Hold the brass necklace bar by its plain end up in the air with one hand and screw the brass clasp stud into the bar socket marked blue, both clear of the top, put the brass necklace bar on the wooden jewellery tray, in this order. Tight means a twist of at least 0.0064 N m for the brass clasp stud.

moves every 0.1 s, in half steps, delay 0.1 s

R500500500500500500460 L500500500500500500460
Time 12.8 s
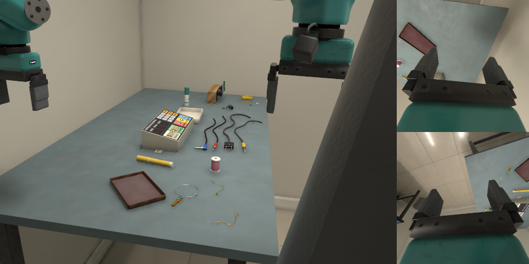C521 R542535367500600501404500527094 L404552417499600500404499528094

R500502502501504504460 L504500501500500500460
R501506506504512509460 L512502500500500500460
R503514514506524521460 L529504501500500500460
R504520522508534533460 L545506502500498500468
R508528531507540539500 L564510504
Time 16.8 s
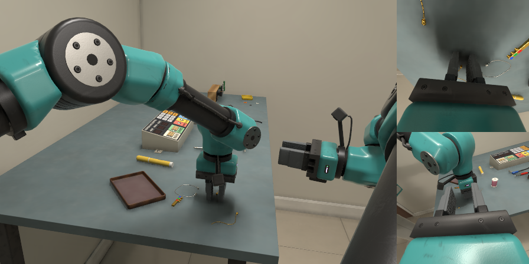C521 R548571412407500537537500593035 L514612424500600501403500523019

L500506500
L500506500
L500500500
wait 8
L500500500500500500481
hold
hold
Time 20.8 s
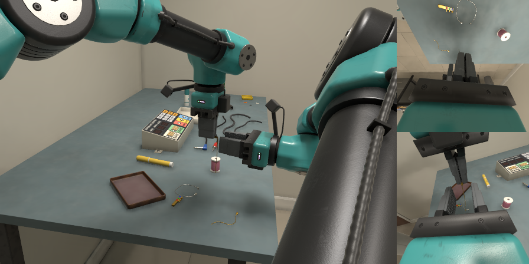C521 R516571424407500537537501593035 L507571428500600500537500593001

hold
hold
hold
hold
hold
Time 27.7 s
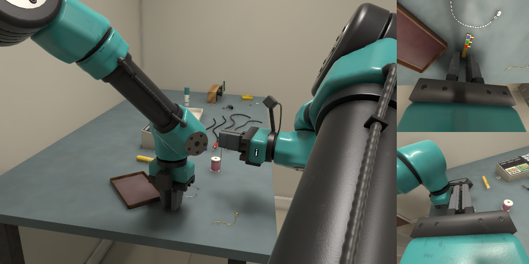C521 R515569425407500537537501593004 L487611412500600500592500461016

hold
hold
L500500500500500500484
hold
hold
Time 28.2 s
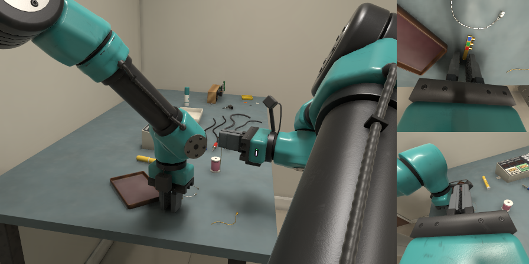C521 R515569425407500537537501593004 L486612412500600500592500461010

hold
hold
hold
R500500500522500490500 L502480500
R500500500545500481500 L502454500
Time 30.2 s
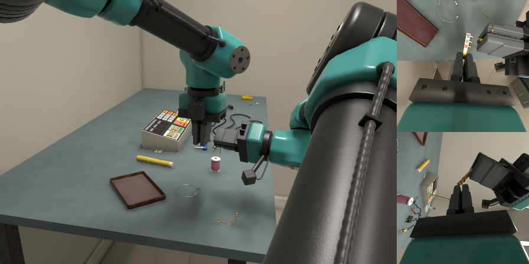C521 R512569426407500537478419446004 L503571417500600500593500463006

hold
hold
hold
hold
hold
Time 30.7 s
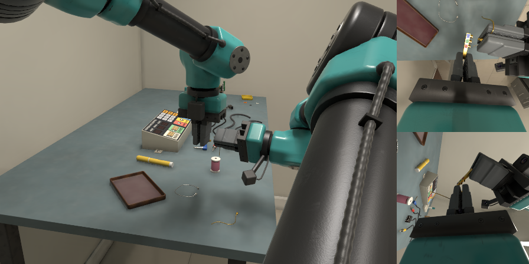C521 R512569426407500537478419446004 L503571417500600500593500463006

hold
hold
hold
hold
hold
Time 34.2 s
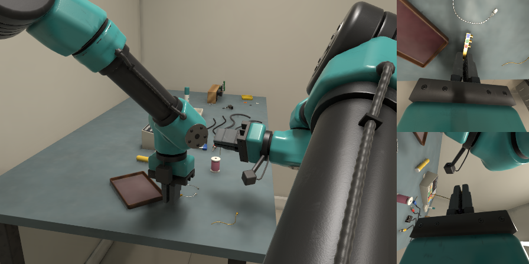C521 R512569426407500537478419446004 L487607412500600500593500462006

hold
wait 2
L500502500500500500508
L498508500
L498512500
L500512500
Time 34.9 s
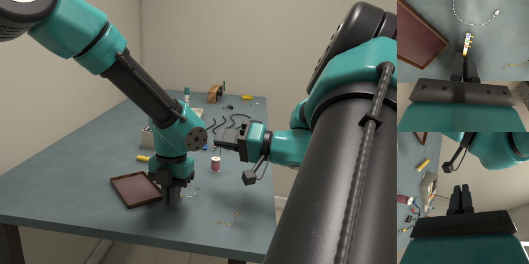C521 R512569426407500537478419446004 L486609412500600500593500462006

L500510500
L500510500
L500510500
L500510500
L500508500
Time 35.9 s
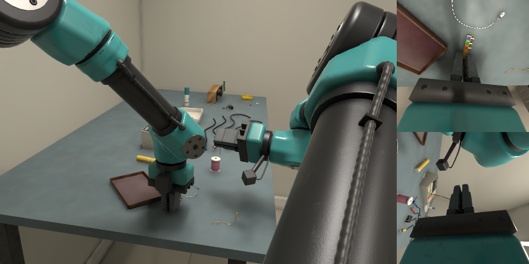C521 R512569426407500537478419446004 L487612412501600500593500463006

L500504500500500502510
L500504500498500502506
hold
hold
hold
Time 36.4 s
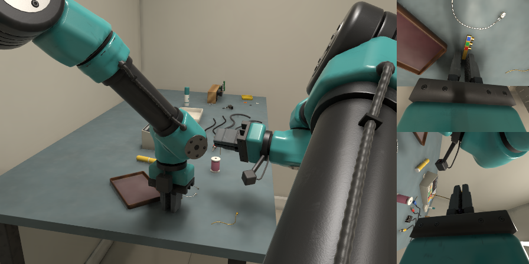C521 R512569426407500537478419446004 L487612412500600500593500463012

L500502500500500500488
hold
hold
hold
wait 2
L500482500
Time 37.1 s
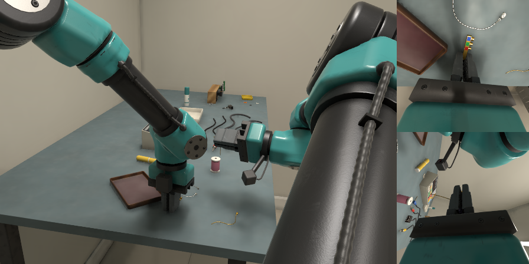C521 R512569426407500537478419446004 L486612412499600500593501463006

L502456500
L504420501
L507396505500502500500
L516384509
L527390511
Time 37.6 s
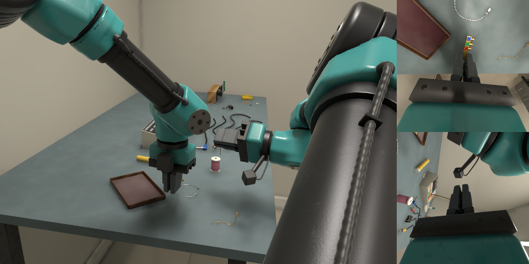C521 R512569426407500537478419446004 L488593413500600500593500462006

L544398518500500500500
L559416522
L559450513
L549480503
L528498499500500498500
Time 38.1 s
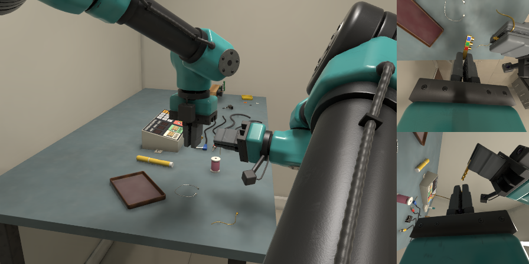C521 R512569426407500537478419446004 L501572417499600500593501462006

hold
hold
hold
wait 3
R498500500
R496500501
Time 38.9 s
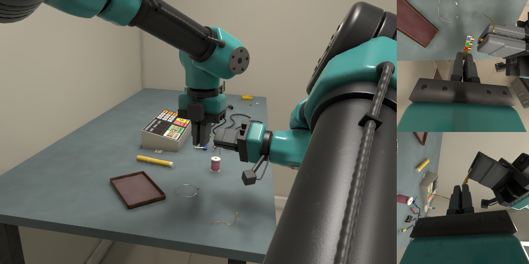C521 R512569426407500537478419446004 L503571417500600500593500462006

R494500501
R494500501
R496500501
R498500502
R498500502
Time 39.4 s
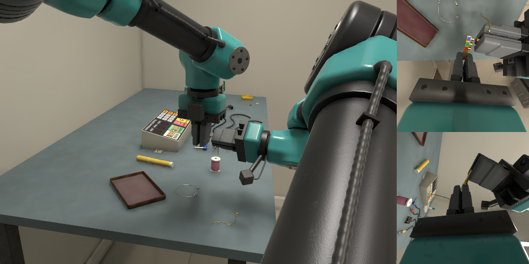C521 R511569426407500537478419446004 L503572417500600500593500462006

R496500501
hold
R498500500
hold
R498500500
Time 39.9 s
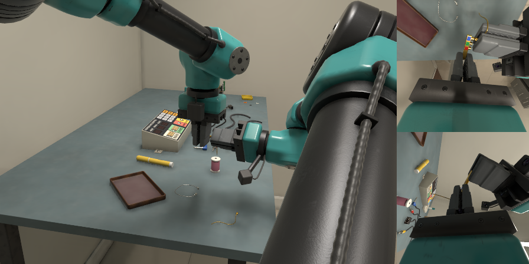C521 R510569427407500538478419446004 L503572417500600500593500462006

hold
R500500500
hold
hold
hold
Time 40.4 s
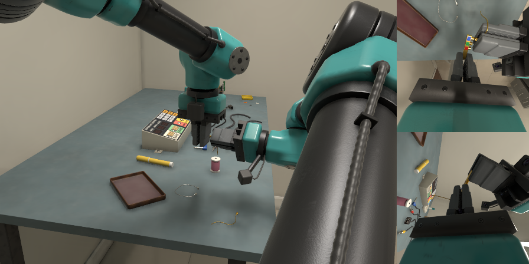C521 R510569427407500537478419446004 L503572417500600500593500462006

hold
hold
hold
R500500500496500503500
R500500500483500507500
R500500500466500514500
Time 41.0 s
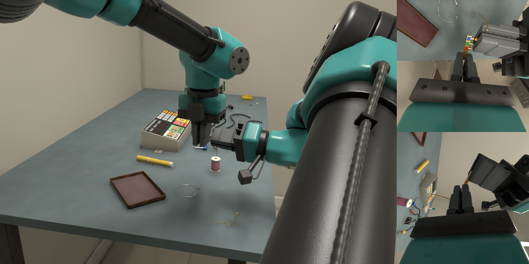C521 R510569427407500537479417449004 L503572417500600500593500462006

R500500500440500526500
R500500500417500534500
R500500500407500538500
R500500500404502540500
R500500500402502541500
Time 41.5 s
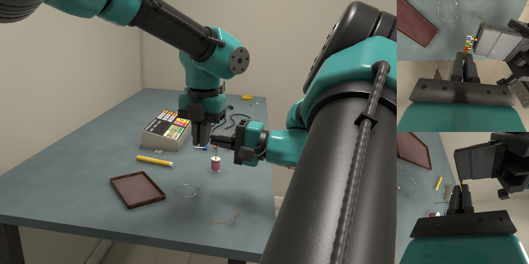C521 R510569427407500538506401515004 L503571417500600500593500462006

R500500500406500540500
R500500500406500540500
R500500500404500540500
R500500500404500540500
R500500500404500540500
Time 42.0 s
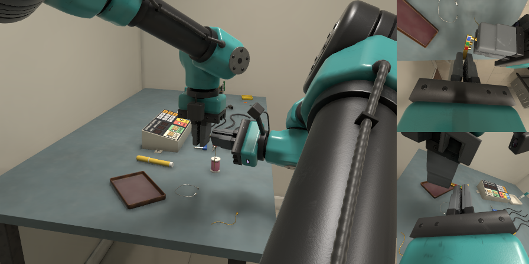C521 R510569427407501538534460585004 L503571417500600500593500462006

R500500500405500538500
R500500500403500538500
R500500500402500541500
R500500500406502540500
R500500500405502538500
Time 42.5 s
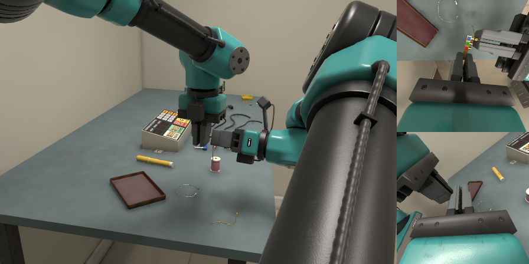C521 R510569427407501537531555577004 L503572417500600500593500463006

R500498500403500538500
R500500500404500540500
R500500500406500540500
R500500500407500538500
R500500500424500530500
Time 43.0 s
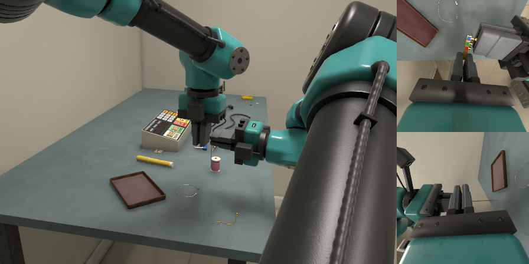C521 R510569427407501537501600500004 L503572417500600500593500462006

R500500500449500522510
R500500500489500504507
R500500500528500489500
R500500500562500474500
R500500502585500464500
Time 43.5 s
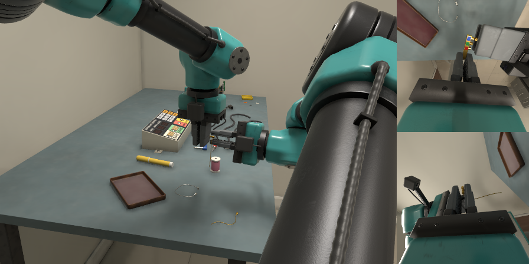C521 R510569427407500537495599487011 L503572417500600500593500462006

R498498500593500462500
R498500500597500462500
R500500500596500460500
R500500500594500460500
R500500500595498462500
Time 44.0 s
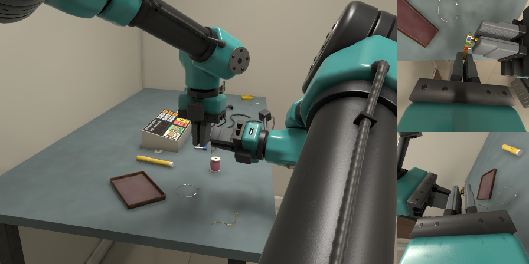C521 R510569427407501538529567568011 L503571417500600500593500462006

R500502500596498460500
R500500500596500460500
R500498500595500462500
R500500500597500462500
R500500500598500459500
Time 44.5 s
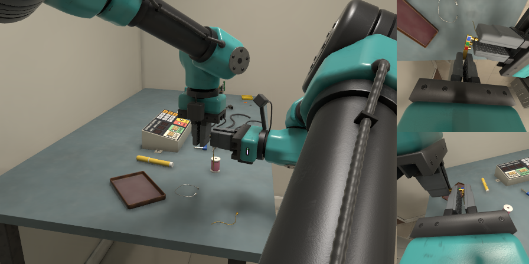C521 R510569427407501538537475590011 L503572417500600500593500462006

R500500500594500460500
R500500500594498460500
R500500500596498460500
R500500500595500462500
R500500500596500460500
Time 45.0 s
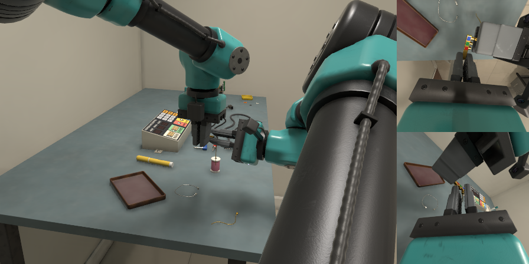C521 R510569427407500538512405530011 L503572417500600500593500462006

R500500500596500460500
R500500500593500462500
R500502500572500470500
R500500500545500481495
R500500500507500497500
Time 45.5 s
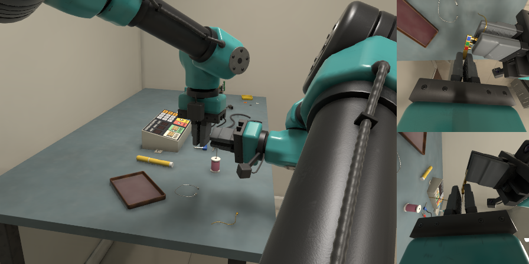C521 R510569427408500538481414453010 L503572417500600500593500462006

R500500500470500512500
R500500500434500527500
R500500500411500537500
R500500500406500540500
R500500500406500540500
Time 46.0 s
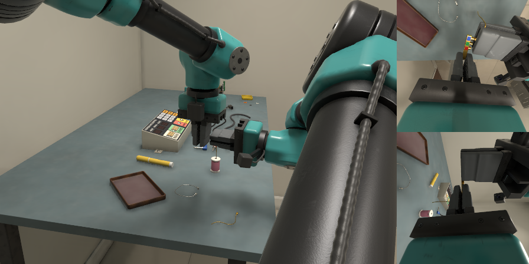C521 R510569427408500538500400501004 L503572417500600500593500462006

R500500500404500540500
R500500500404500540500
R500500500406500540500
R500500500404500540500
R500500500405500538500
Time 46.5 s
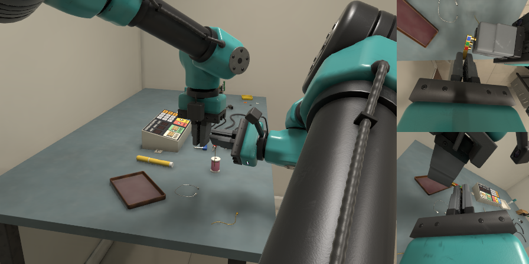C521 R510569427407500538532446578004 L503571417500600500593500462006

R500500500403500538500
R500500500404502540500
R500500500404502540500
R500500500404500540500
R500500500404500540500
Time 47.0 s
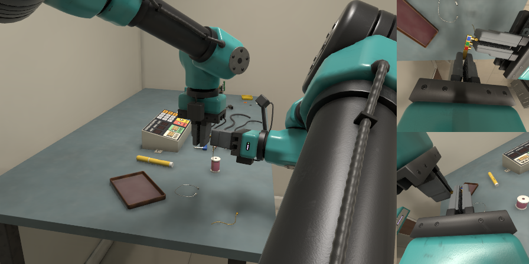C521 R510569427407501538535541584004 L503572417500600500593500462006

R500500500403500538500
R500500500405500538500
R500500500406502540500
R500500500404502540500
R500500500411500537500
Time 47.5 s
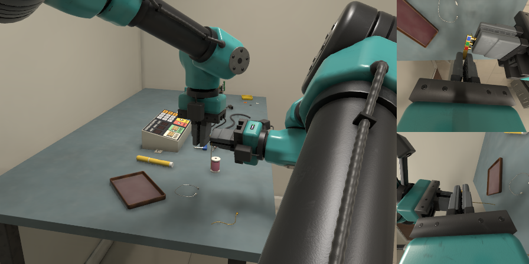C521 R510569427407500537506599514004 L503572417500600500593500462006

R500500500430500529500
R500500500451500519500
R500500500477500508500
hold
hold
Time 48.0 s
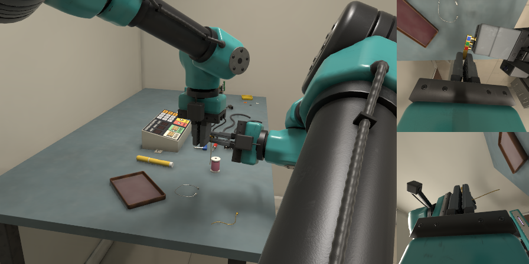C521 R510569427407501537487594467004 L503572417500600500593500462006

hold
hold
hold
R500500500515500495507
R500500500534500486500
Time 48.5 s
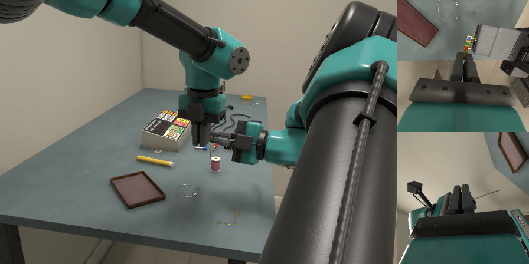C521 R510569427407501537488594469004 L503572417500600500593500462006

R500500500560500474500
R500498500583500466500
R500500500595498462500
R500500500596498460500
R500500500594500460500
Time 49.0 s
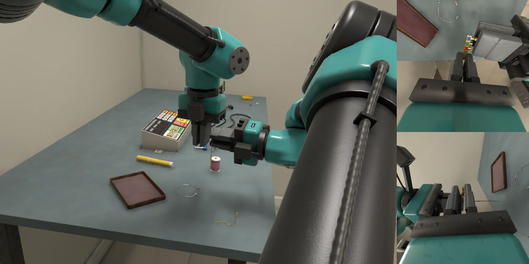C521 R510569427407501537515592537011 L503572417500600500593500462006

R500500500596500460500
R500500500595500462500
R500500500595500462500
R500500500596500460500
R500500500594500460500
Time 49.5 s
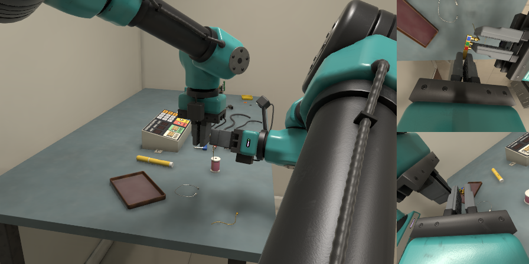C521 R510569427407501538537517591011 L503572417500600500593500462006

R500500500596498460500
R500500500596498460500
R500500500597500462500
R500500500597500462500
R500500500596500460500
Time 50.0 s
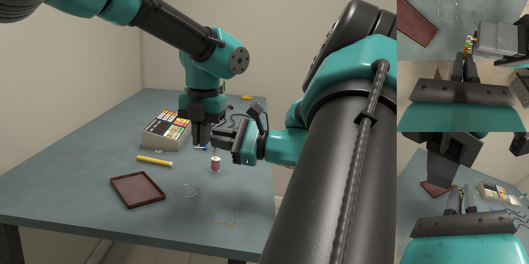C521 R510569427408500538526426563011 L503572417500600500593500462006

R500500500596500460500
R500500500594498460500
R502500500594498460500
R500500500591500463500
R500500500574500470500
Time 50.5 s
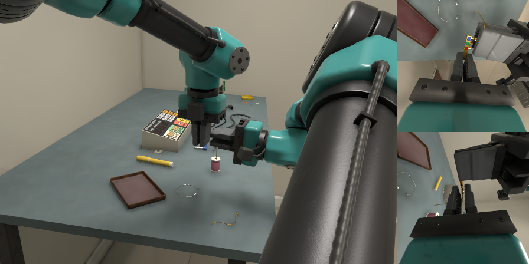C521 R510569427407500538491403477011 L503572417500600500593500462006

R500500500549500479495
R500500500513500495500
R500500500474500511500
R500500500438500526500
R500500500413500537500
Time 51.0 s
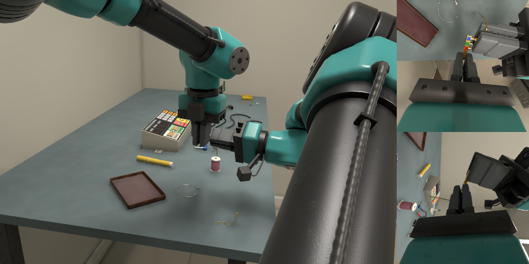C521 R510569427407500538485408465004 L503572417500600500593500462006

R500500500405500538500
R500500500403500538500
R500500500406502540500
R500500500404502540500
R500500500404500540500
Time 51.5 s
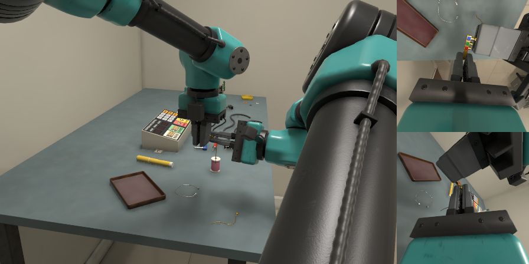C521 R510569427408501538520416551004 L503572417500600500593500462006

R500500500404500540500
R500500500406500540500
R500500500404500540500
R500500500404500540500
R500500500405500538500
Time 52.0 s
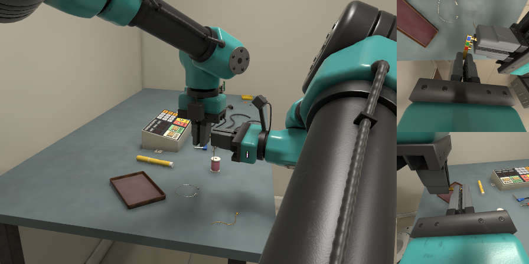C521 R510569427407501537537501593004 L503572417500600500593500462006

R500500500405500538500
R500500500405502538500
R500500500404502540500
R500500500406500540500
R500500500404500540500
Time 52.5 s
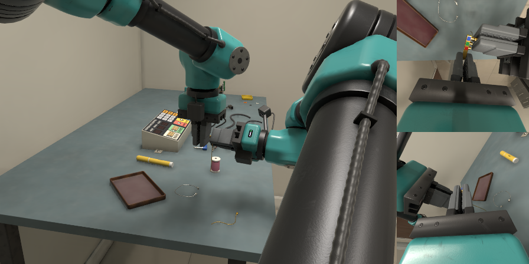C521 R510569427407501537521584550004 L503572417500600500593500462006

R500500500403500538500
R500500500411500537500
R500500500428500530500
R500500500453500519507
R500500500493500503500
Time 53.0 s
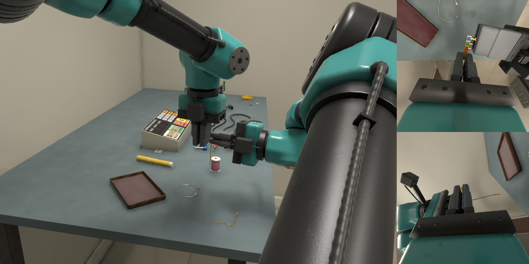C521 R510569427407500537490596474006 L503572417500600500593500462006

R500500500530500486500
R500500500564500472500
R500498500587500465500
R500500500597500462500
R500502500596500460500
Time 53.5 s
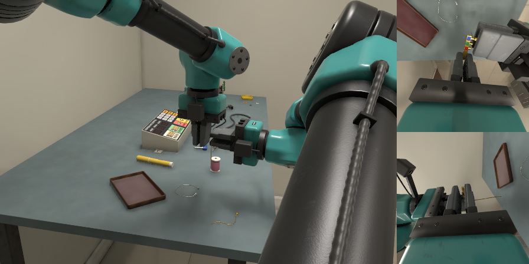C521 R510569427407501537510597523011 L503571417500600500593500462006

R500500500596500460500
R500500500596500460500
R500500500596498460500
R500500500596498460500
R500500500597500462500
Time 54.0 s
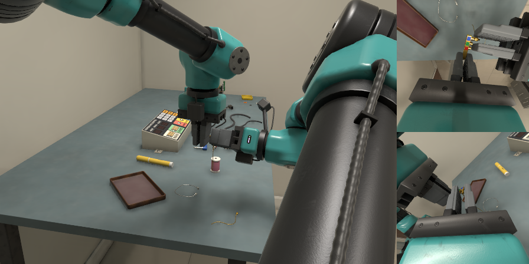C521 R510569427407501537536532588011 L503572417500600500593500462006

R500500500597500462500
R500500500596500460500
R500500500596500460500
R500500500596498460500
R500500500594498460500
